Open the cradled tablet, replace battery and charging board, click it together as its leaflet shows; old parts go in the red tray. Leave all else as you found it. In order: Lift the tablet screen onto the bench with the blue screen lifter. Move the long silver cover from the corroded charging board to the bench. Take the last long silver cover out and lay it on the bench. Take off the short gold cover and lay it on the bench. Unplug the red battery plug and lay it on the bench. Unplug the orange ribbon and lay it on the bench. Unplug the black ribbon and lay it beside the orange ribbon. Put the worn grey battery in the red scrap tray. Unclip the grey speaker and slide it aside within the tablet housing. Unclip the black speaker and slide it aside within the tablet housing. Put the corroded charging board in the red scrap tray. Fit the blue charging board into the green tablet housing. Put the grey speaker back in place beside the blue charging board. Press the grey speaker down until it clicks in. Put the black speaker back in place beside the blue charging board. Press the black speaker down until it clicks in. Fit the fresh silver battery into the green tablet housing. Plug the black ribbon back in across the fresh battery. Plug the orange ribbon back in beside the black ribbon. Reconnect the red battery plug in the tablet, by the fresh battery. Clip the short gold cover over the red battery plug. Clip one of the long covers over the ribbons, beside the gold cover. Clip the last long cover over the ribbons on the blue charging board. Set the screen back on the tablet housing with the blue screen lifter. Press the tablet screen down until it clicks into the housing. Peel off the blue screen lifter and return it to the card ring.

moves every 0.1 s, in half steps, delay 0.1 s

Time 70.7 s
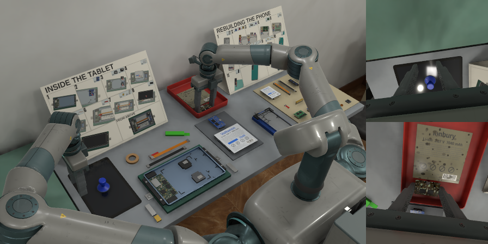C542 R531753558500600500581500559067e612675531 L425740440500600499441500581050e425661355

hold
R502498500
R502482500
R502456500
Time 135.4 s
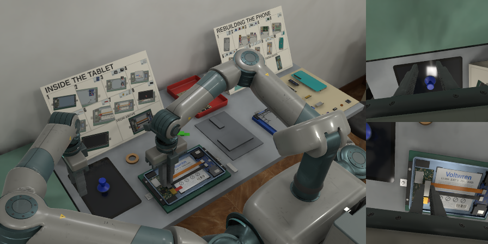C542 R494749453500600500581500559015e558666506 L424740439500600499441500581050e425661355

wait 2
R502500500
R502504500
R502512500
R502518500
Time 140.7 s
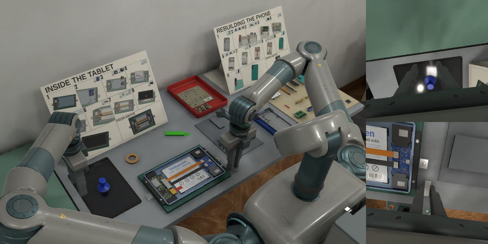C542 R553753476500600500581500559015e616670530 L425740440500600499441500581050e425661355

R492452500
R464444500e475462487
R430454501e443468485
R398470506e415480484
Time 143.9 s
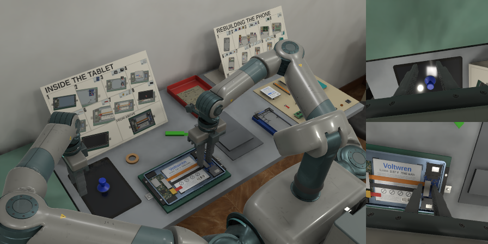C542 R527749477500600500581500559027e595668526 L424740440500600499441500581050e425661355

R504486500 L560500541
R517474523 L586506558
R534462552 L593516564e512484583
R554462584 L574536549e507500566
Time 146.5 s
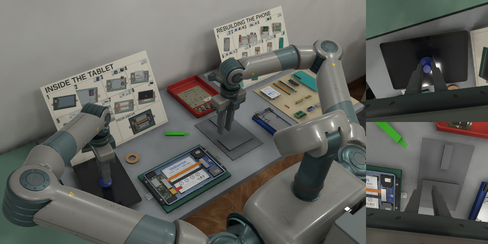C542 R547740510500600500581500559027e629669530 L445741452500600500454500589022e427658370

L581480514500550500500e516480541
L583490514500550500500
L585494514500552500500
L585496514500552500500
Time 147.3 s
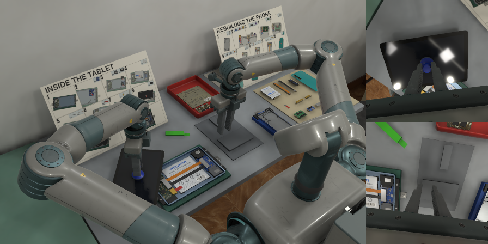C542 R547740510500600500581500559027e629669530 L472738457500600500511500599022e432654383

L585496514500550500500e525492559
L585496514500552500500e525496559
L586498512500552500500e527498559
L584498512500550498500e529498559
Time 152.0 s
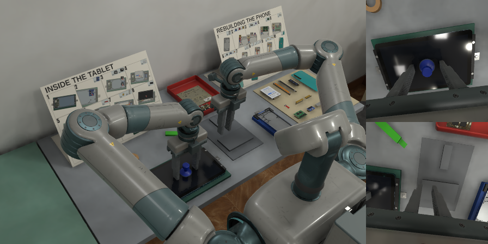C542 R547740510500600500581500559027e629669530 L510748465500600500581500559070e446657415

L500530498
hold
L500510496
L500478496e504484494
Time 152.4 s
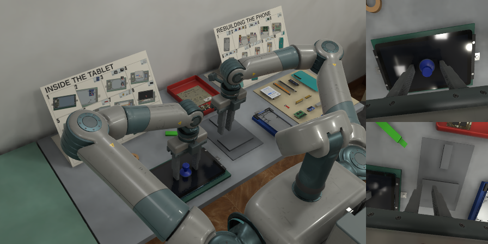C542 R547740510500600500581500559027e629669530 L510748465500600500581500559070e446658415

L500462496
L502460498
L502472496
hold
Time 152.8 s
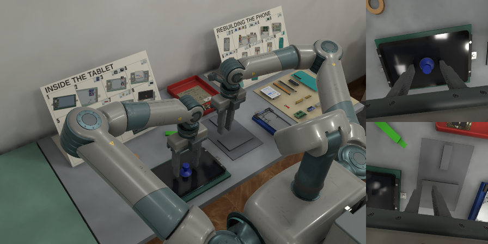C542 R547740510500600500581500559027e629669530 L510744465500600500581500559070e446655414

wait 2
L500500498500500500460
L500498498500500500460
L500500498500500500460
hold
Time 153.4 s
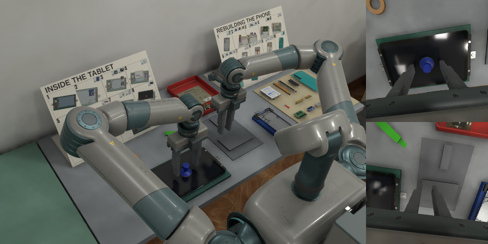C542 R547740510500600500581500559027e629669530 L510743465500600500581500559070e446654414

hold
L500498498500500500460
L500498498500500500466
hold
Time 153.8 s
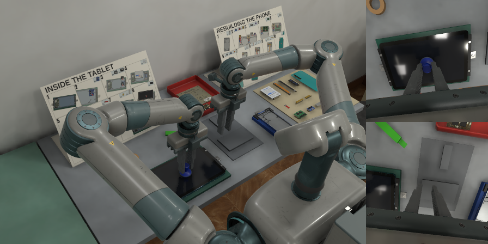C542 R547740510500600500581500559027e629669530 L510743465500600500581500559023e446654414

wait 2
L500496498508500490500
L500494498515500481500
L498492496521500473500
L498492496521500471500
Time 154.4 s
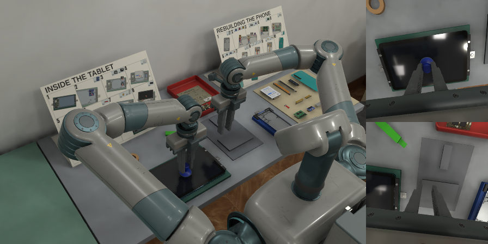C542 R547740510500600500581500559027e629669530 L510743465503600502581496559022e444656411

L498492496519500473500
L498492496517500475500
L498494496515500479500
L498494496513500481500
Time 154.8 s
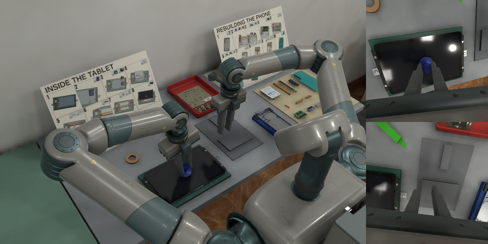C542 R547740510500600500581500559027e629669530 L510742464518598513579478557023e435662400

L498496496509500488500
hold
hold
hold
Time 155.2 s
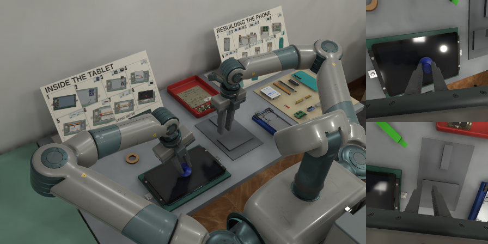C542 R547740510500600500581500559027e629669530 L509742464526595519577468556023e431666394

hold
hold
L502500498
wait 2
L500500498e502496500
hold
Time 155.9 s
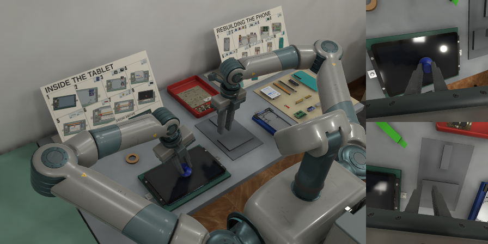C542 R547740510500600500581500559027e629669530 L510742464526595519577468556023e431666394

hold
hold
L500490498
L496482502
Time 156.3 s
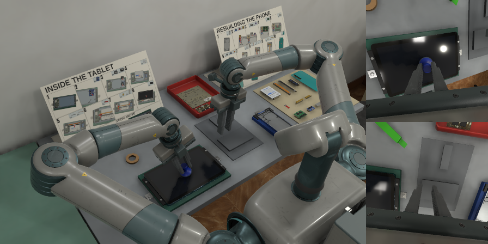C542 R547740510500600500581500559027e629669530 L510742464526595519577468556023e431665394

L465478514498500504500
L431482529494500508500
L396490543491500512500
L380496551489500514500e500504504
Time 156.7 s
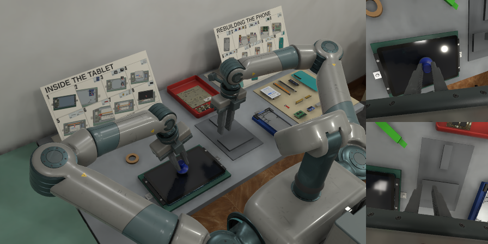C542 R547740510500600500581500559027e629669530 L505739466524595518577470556023e431665393

L371500554489500516500e504502510
L369500554489500518500e507500518
L367502556491500520500e511504528
L371506554491500518500e513504533
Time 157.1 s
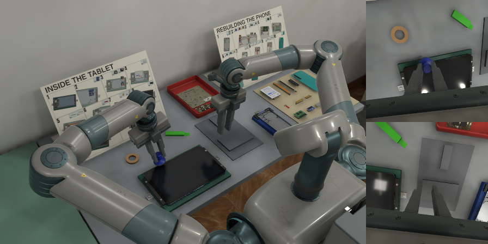C542 R547740510500600500581500559027e629669530 L484739475518598511579479557023e431666393

L390524545491500518500e512514537
L414540536491500516500e511520534
L447542520
L475530511
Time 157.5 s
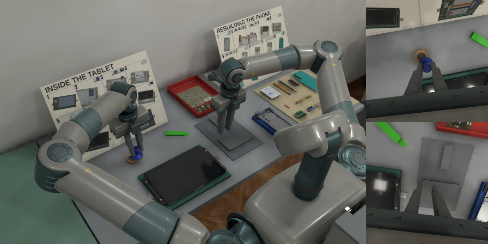C542 R547740510500600500581500559027e629669530 L465742483509599505581490558023e432667398

L494518502
L500512500
hold
hold
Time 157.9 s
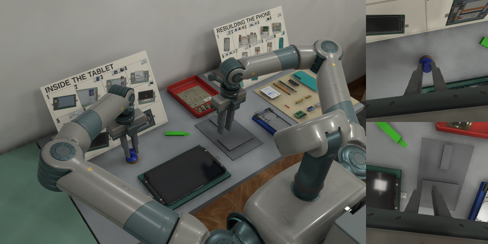C542 R547740510500600500581500559027e629669530 L462747484506600504581492558023e433669400

hold
L500502498500500500540
L500502498500500500540
L500500498500500500533
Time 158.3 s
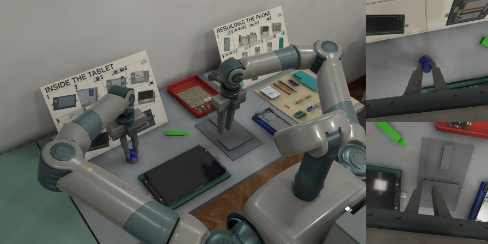C542 R547740510500600500581500559027e629669530 L462747484506600504581492558037e433670400

hold
hold
hold
L502486498
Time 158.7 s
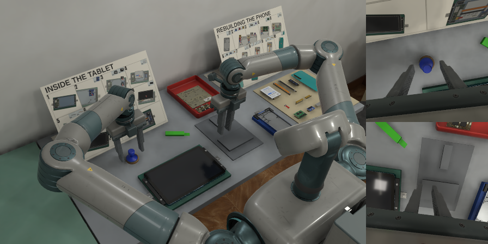C542 R547740510500600500581500559027e629669530 L462747484506600504581492558070e433670400

L502464498
L511436486500500502500
L526412463496500508500
L538404446494500510500e515432483
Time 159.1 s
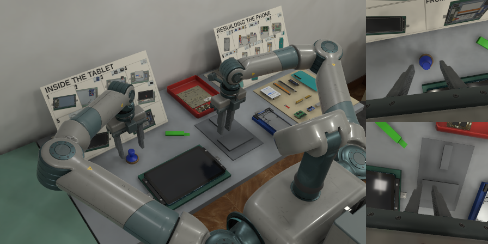C542 R547740510500600500581500559027e629669530 L462741483506600504581493558070e433668400

L541410442492500510500
L532434453494500508500
L519464471
hold
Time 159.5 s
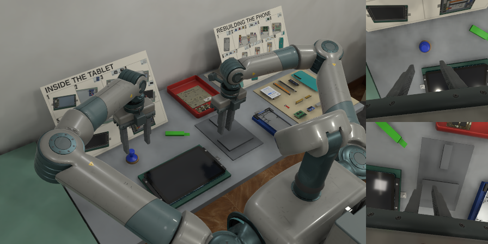C542 R547740510500600500581500559027e629668530 L469728475500600501581499558070e435657396

hold
hold
hold
hold
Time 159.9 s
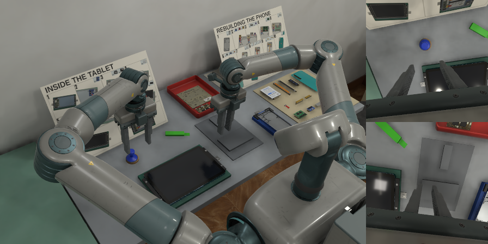C542 R547740510500600500581500559027e629669530 L469727474500600500581500559070e435656396

hold
hold
hold
hold
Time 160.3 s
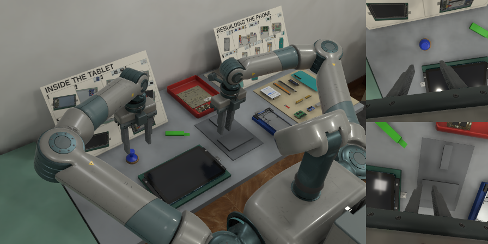C542 R547740510500600500581500559027e629669530 L469727474500600500581500559070e435656396

hold
hold
hold
hold
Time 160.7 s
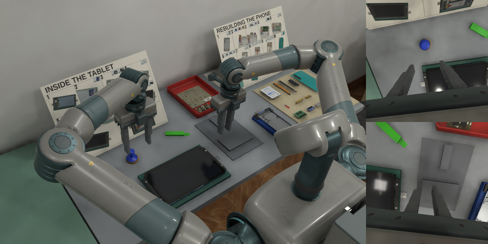C542 R547740510500600500581500559027e629669530 L469727474500600500581500559070e435656396

done
